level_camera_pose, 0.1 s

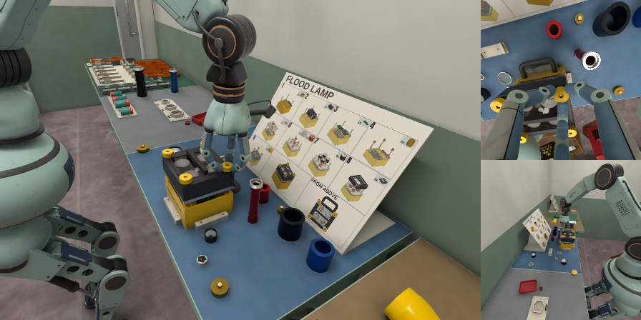R -13 320 487, 0 100 1, -19 1 -98, 20, tips 0 -18 146, 17 5 146, -13 12 146. Base. Camera 459, 3 53 84, 100 -5 0
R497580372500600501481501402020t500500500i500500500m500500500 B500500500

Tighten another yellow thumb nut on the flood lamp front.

R497579372500600501480501402026t500495500i504503500m496501500
